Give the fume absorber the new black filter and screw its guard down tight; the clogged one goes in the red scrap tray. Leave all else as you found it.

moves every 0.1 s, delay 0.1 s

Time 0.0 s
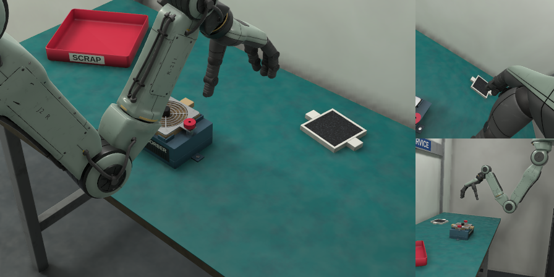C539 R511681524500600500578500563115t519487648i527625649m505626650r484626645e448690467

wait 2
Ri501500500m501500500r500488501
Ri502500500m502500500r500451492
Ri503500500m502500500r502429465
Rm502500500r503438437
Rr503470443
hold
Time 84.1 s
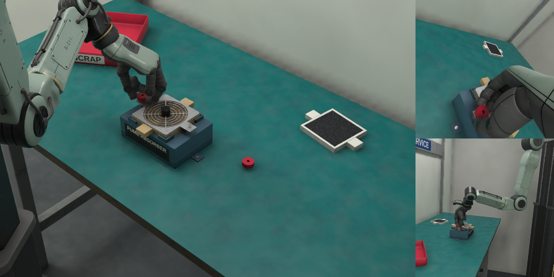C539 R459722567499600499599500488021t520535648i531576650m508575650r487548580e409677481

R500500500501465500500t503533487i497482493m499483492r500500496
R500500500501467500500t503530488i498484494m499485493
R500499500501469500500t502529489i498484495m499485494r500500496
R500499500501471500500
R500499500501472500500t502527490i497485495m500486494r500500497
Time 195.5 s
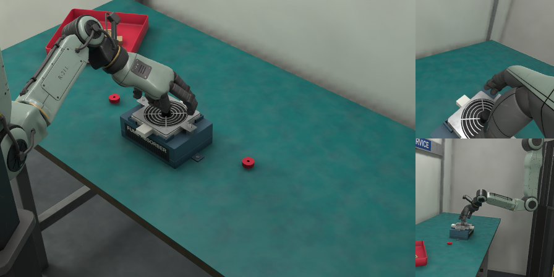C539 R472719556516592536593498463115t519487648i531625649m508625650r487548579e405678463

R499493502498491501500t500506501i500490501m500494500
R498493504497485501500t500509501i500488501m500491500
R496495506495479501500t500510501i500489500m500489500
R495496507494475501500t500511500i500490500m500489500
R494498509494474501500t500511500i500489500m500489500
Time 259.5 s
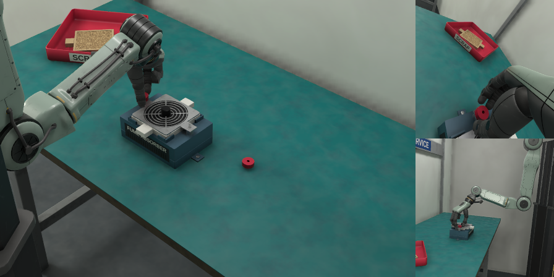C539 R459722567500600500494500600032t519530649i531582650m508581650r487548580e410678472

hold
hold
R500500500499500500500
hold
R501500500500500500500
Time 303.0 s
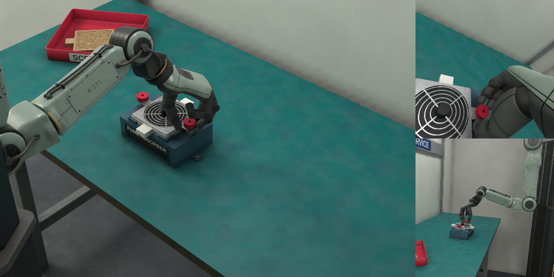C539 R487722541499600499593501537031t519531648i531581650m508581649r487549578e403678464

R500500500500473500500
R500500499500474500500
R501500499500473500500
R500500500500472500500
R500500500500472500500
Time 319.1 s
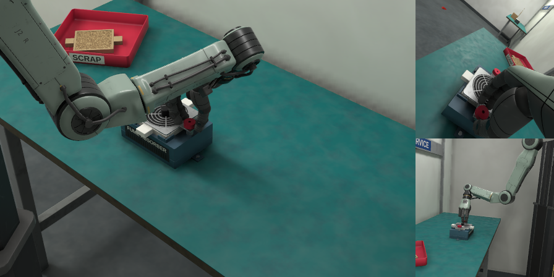C539 R488722541500600500425500566032t519531649i531581649m508582650r487549580e439671485

Rt501503499m500499500
R500500500500502500500t501506499i500496500m500495500
R500500500500507500500t500509500i500493500m500492500
R500500500500514500500t500509500i500490500m500490500
R499500500500527500500t500501500i499501500m500500499
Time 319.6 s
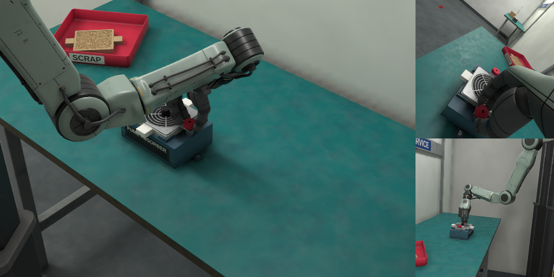C539 R488722541500600500426500568026t520534648i531579650m508579650r487549580e438672484

R499500499500538500500t502515495i498496498m500495497r500500498
R499501499500543499500t504529488i497490495m499489493r500500496
R499500500500543499500t505534485i498485494m499485493
R498499501501541499500t505532486r500500496
R499499501501539499500t505533486i498482494m500483493r500500497
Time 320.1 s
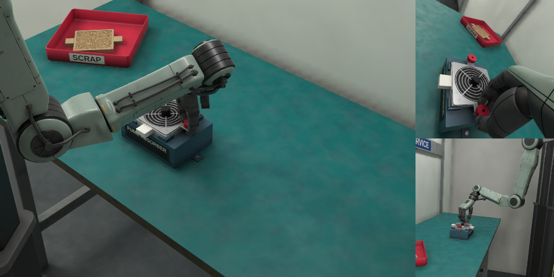C539 R488723540500600499487501599017t519539648i530577649m507575648r487549576e420677475

R499499502500536499500i498483495r500500497
R499499502500533499500r500501497
R499499501501531499500
R499499501501529499500r500501497
R499499502500528499500
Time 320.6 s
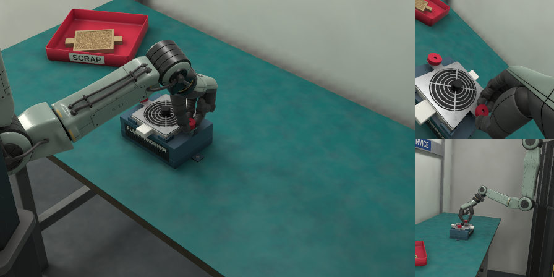C539 R487723540500600500551500586017t519539648i531575649m509575649r487549572e405678467

R499499502500527499500r500501497
R500499502500527500500
R500499502500527500500
R500499502500527499500r500501499
R500499502500528499500
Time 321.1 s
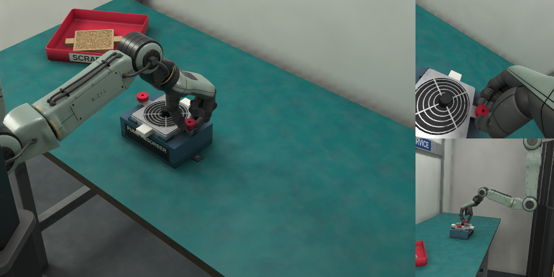C539 R487723541499600500587501550017t519539648i531575649m509575649r487551568e401678463

R500499502500530500500
R501499502500531500500
R501499502499533500500
R501499502499536500500
R501499502499530500500
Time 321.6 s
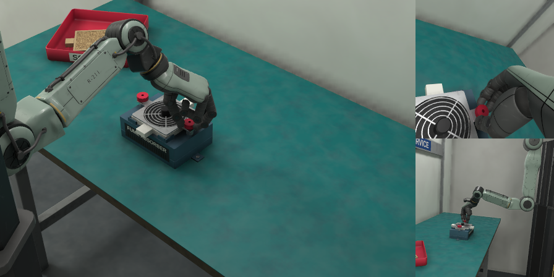C539 R487723541500600500600500501017t519539648i531575649m509575649r487551568e407678469

R501499502499516500500
R501499501t508534486
hold
R501499501500500500500
R501499501500503500500
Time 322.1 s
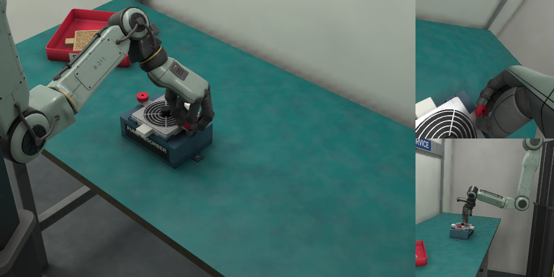C539 R487723541500600500595500467017t518539648i532575649m509575649r487551568e411678475

R501499501500508500500
R501499501500515500500
R501499501500523500500t509534485
R501499501500528500500
R502499501500529500500
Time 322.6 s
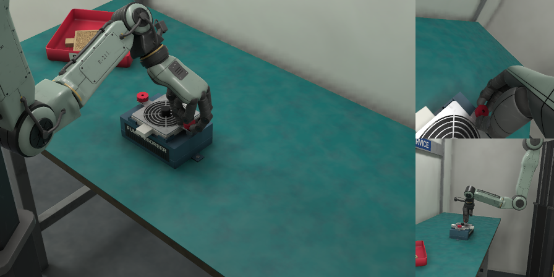C539 R487723541500600500585500448017t517539648i532575649m509575649r487551568e414677481

R502499501500524500500
R501499501499513500500
R501499500t512535485
hold
hold
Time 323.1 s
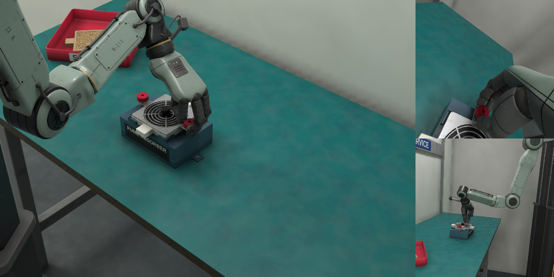C539 R487723541501600499564499423016t515539647i532574649m509575649r487551568e419675489

Rt508520493i498491497m499490496
R501499500500500500500t501502500i500499500m500499500
Rt500499500i500501500m500501500
hold
R500500500500499501500t501500500i500501500
R500500500500498501500i500502500m500501500
R500500500500493500500t501497500i500505500m500504500
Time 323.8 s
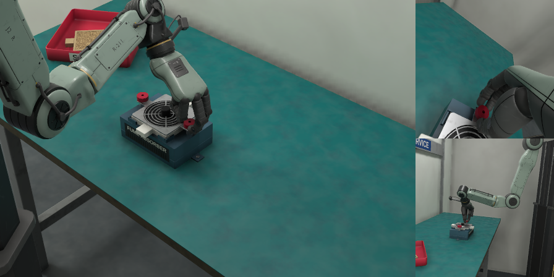C539 R487722541500600499565500424021t514536648i532575649m509577650r487551568e419675489

R500500500500485500500t503494500i499507500m500506500r500498505
R500500500500474500500t505493500i499505500r500497508
R499500499500465500500t504496500i499502500m500501500r500497508
R499499498501461500500t502499500r500499507
R499500498501460500500
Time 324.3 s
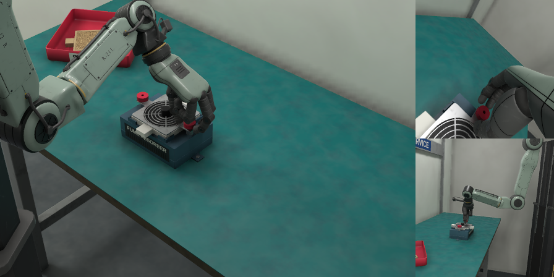C539 R487722542500600499589500454034t519530648i531582649m509583650r487548575e414677480

R500500499501462499500t500501501i500499501r500500503
R500500500501465499500
R500500500501468500500r500500501
R500500499501470500500
R500500499501472499500
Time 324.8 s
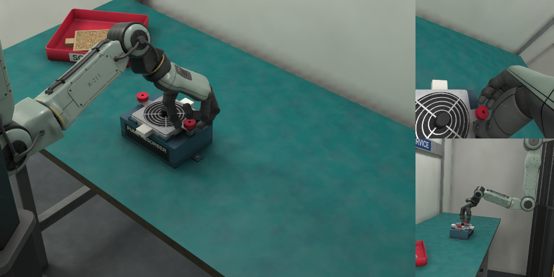C539 R487722541500600499598501521032t519531649i531581650m509582650r487548579e404678466

R500500500500473499500
R500500500500473500500
R500500499500473500500
R500500499500473500500
R500500499500472501500
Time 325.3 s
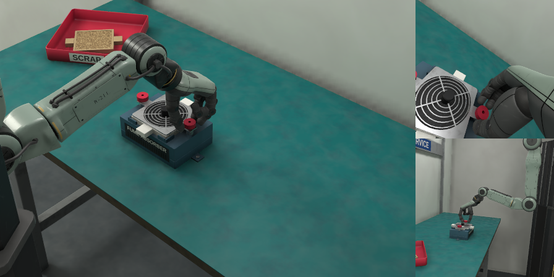C539 R487722541501600499574500567031t519531649i531581650m509582650r487548580e401678464

R501500500500473501500
R501500500501482500500
hold
R500500500500499500500
hold
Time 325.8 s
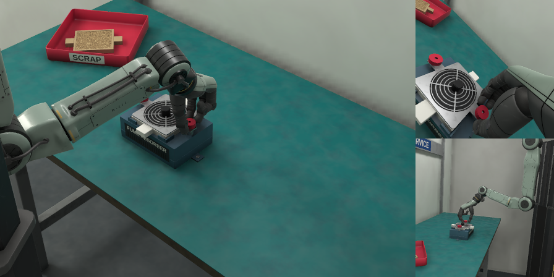C539 R487722541500600500544500590031t519531649i531581650m509582650r487548580e405678467

Rt500502500i500498500
Rt500505500i500494500m500496501
Rt500509500m500492501
R500500500500506500500t500506500i499494500m500490500
R500499500500512500500t500500499i499494500m500494500
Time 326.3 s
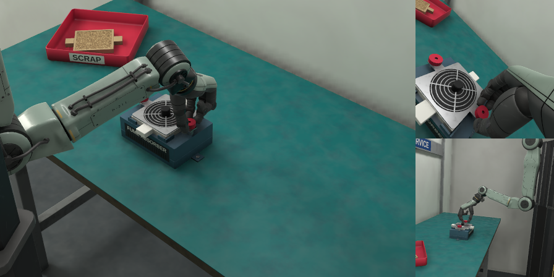C539 R487722541500600500544500590024t519535649i531576650m509578650r487548580e406678468

R499499500500518500500t501506498i499497499m499497498
R499500500500523500500t503521493i499491496m499491495r500500498
R500500499500526500500t505535488i498486494m499484492r500500496
R500499499500525499500t507539484i497482493m499480491
R500499500500517499500i497483494r500500496
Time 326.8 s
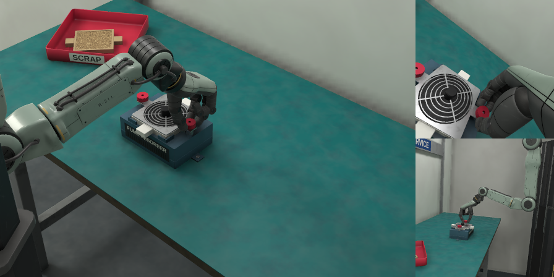C539 R487722541499600500573500568018t516537648i531573649m509576650r487548578e402678464

R501499500m498479490r500500497
Rt512537485r500500497
R501499499500501500500i496485494r500501497
hold
Rt512535486m498480491r500501497
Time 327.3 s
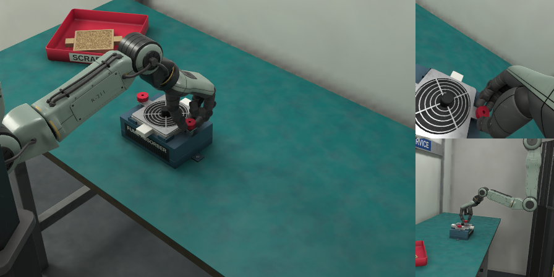C539 R487722541500600500582500557016t514538648i532572649m509576650r487549573e401678463

Rt513534487i497486495r500501497
R501499499500505500500m498481491r500501497
R501499499500511500500t513533487
R501499500500515500500m500483492r500502498
R501499500499517500500
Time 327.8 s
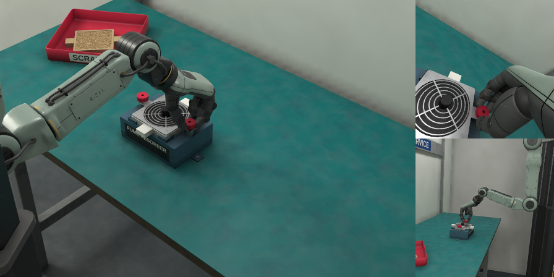C539 R487722541500600500587500550016t516539648i532572650m507574650r487550568e401678463

R501499500500513500500t513531488
hold
hold
R501500500499506500500t514531488m499484492
R500500500499513500500m499484493
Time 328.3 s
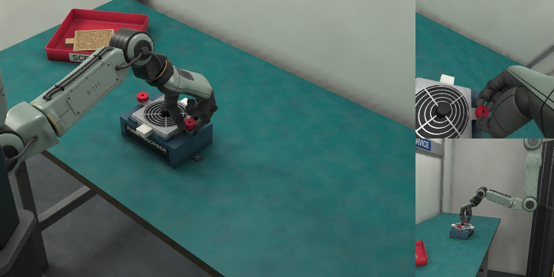C539 R487722541500600500594500535016t516538648i533572650m508575650r487552567e402678464

R500500500500518500500t514530489
R501500500500520500500
R501499499500514500500
hold
hold
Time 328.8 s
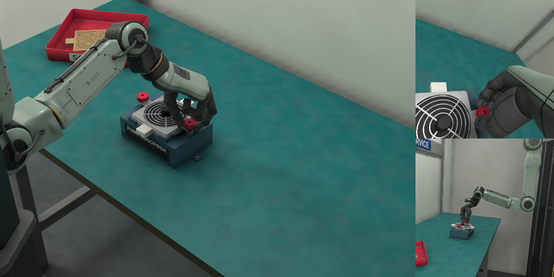C539 R487722542501600500599499510016t519538649i532570649m508576650r487552567e405678466

Rt509523492i497491496m499487494
R501500498t503508498i499497499m500495498
Rt500499500i500501500m500501500
hold
Rt501500500i500501500
R500500499500500501500t501500500i500501500m500501500
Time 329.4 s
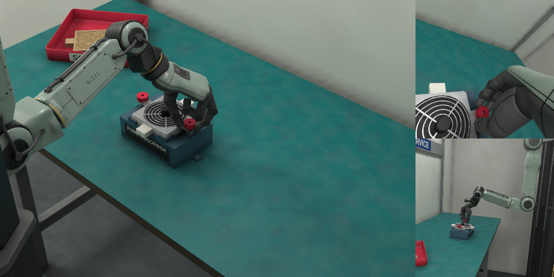C539 R487722541501600500600499508020t518535649i533573650m509577651r487552567e405678467

Rt501498500i500502500m500503500
Rt501495500i500507500m500506500r500498504
R500497500t501491499i500512499m500508499r500497507
R500493500t501490500i498514500m500509500r500497509
R500489499t500490500i498512501m500510500r500498508
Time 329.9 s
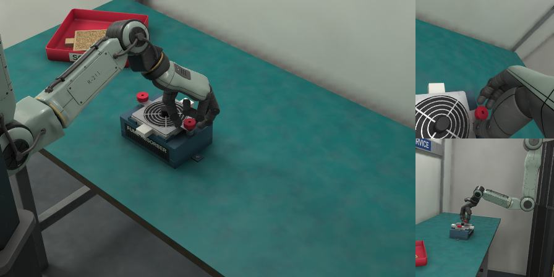C539 R487721541500600500600500508035t519529649i533582649m509584650r487549572e405678467

R500487497501500500500t500490500i498510501m500511500
R502482492506498501500t500492500i499508500r500500503
R503478485510495501500r500500502
R504479480513493502500
R505481479514493502500
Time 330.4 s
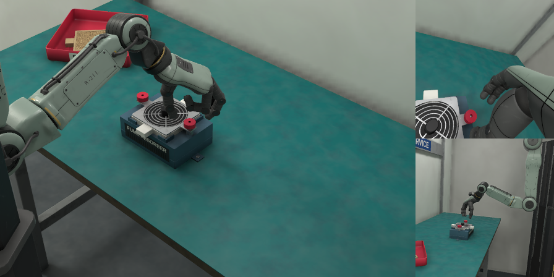C539 R488712537498599511599500513060t519517649i531596650m509596650r487548579e402678464

R506483480514493502500
R506486481514493503500
R505488481513493503500
R505488482513494503500
R505488482513494504500
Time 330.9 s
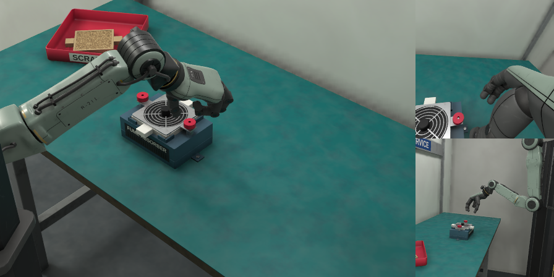C539 R491704528491594533597500526061t519517649i531596650m509596650r487548580e393677462

R506489482513494504500
R506491483511494504500
R504493488508495503500
R502496493506497502500
R501498497
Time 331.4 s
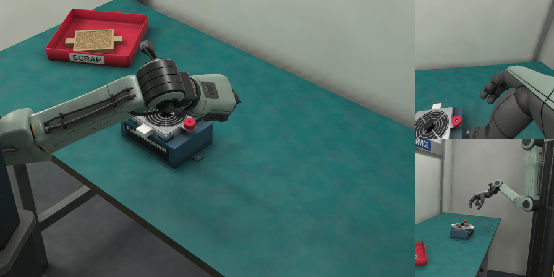C539 R493698520480583552593500537061t519517649i531596650m509596650r487548580e396677467

R500499499
hold
hold
hold
hold
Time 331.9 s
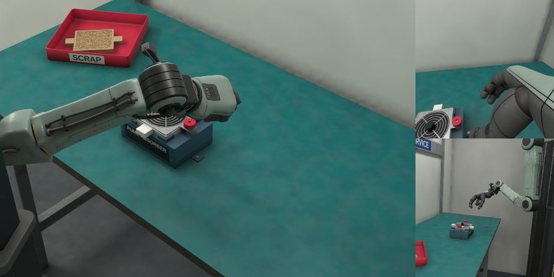C539 R493697519479582553593500537061t519517649i531596650m509596650r487548580e396677467

hold
hold
hold
hold
hold
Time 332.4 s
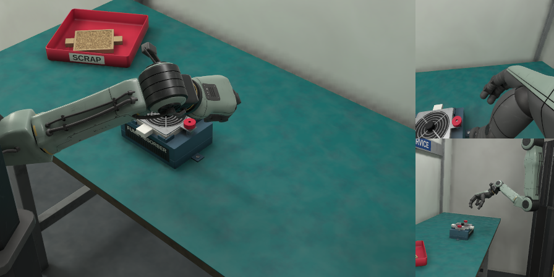C539 R493697519479582553593500537061t519517649i531596650m509596650r487548580e396677467

done
